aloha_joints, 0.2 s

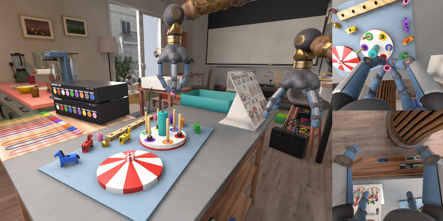R joints 51 -19 -75 118 -20 -111 -74, 407 10 130, 0 0 -100, 0 100 0, 195, tips 0 -110 179, 109 0 179, 0 109 179, -109 0 179. L joints -23 83 114 116 -72 -72 81, 494 494 227, 0 0 -100, 100 -2 0, 17, tips 0 18 179, 18 0 179, -1 -19 178, -18 0 179. Torso joints 547. Base. Camera -259 548 346, 96 -3 -28, -3 -100 0
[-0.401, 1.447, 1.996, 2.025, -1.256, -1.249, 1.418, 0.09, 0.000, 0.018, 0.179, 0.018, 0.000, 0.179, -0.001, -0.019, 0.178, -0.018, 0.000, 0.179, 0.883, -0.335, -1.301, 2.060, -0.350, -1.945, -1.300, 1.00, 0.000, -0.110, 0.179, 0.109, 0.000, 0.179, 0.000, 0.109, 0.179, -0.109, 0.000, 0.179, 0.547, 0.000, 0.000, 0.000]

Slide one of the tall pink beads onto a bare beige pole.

[-0.397, 1.395, 2.053, 1.968, -1.196, -1.211, 1.436, 0.01, 0.000, 0.008, 0.173, 0.002, -0.001, 0.170, 0.000, -0.005, 0.171, -0.002, 0.001, 0.170, 0.882, -0.335, -1.300, 2.060, -0.350, -1.944, -1.300, 1.00, 0.000, -0.110, 0.179, 0.109, 0.000, 0.179, 0.000, 0.109, 0.179, -0.109, 0.000, 0.179, 0.548, 0.000, 0.000, 0.000]
